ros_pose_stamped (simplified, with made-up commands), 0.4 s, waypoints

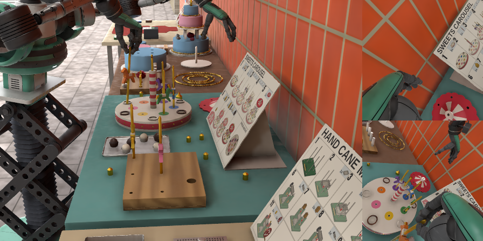R 393 -24 268, -1 0 -100, 61 79 -1, 0, tips 16 43 122, 22 58 126, 6 58 125, -10 40 66, -22 39 60. L 656 297 261, 0 0 -100, -98 20 0, 96, tips 15 12 123, 21 -106 124, 4 -106 125, -13 -107 122, -28 -104 102. Base. Camera 858 -1389 573, -19 91 -37, 98 20 -1
right_pose: {position: {x: 0.3935, y: -0.0245, z: 0.2685}, orientation: {x: -0.323, y: -0.946, z: 0.003, w: 0.002}}
right_gripper: {position: 0.0000}
right_thumb: {thumb_x: 0.0157, thumb_y: 0.0433, thumb_z: 0.1219}
right_index: {index_x: 0.0218, index_y: 0.0580, index_z: 0.1262}
right_middle: {middle_x: 0.0064, middle_y: 0.0584, middle_z: 0.1254}
right_ring: {ring_x: -0.0099, ring_y: 0.0401, ring_z: 0.0660}
right_little: {little_x: -0.0216, little_y: 0.0389, little_z: 0.0597}
left_pose: {position: {x: 0.6562, y: 0.2974, z: 0.2608}, orientation: {x: 0.633, y: -0.775, z: -0.002, w: 0.001}}
left_gripper: {position: 0.0960}
left_thumb: {thumb_x: 0.0151, thumb_y: 0.0120, thumb_z: 0.1231}
left_index: {index_x: 0.0211, index_y: -0.1057, index_z: 0.1242}
left_middle: {middle_x: 0.0040, middle_y: -0.1062, middle_z: 0.1253}
left_ring: {ring_x: -0.0125, ring_y: -0.1069, ring_z: 0.1215}
left_little: {little_x: -0.0281, little_y: -0.1044, little_z: 0.1022}
base: {forward: 0.0000, left: 0.0000, turn_left: 0.000}

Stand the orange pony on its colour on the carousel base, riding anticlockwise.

right_pose: {position: {x: 0.3815, y: 0.1298, z: 0.2747}, orientation: {x: -0.437, y: -0.900, z: 0.004, w: 0.000}}
right_thumb: {thumb_x: 0.0164, thumb_y: 0.0484, thumb_z: 0.1201}
right_index: {index_x: 0.0213, index_y: 0.0542, index_z: 0.1251}
right_middle: {middle_x: 0.0064, middle_y: 0.0564, middle_z: 0.1245}
right_ring: {ring_x: -0.0103, ring_y: 0.0402, ring_z: 0.0665}
right_little: {little_x: -0.0213, little_y: 0.0390, little_z: 0.0590}
left_pose: {position: {x: 0.6560, y: 0.2975, z: 0.2602}, orientation: {x: 0.632, y: -0.775, z: -0.002, w: 0.002}}
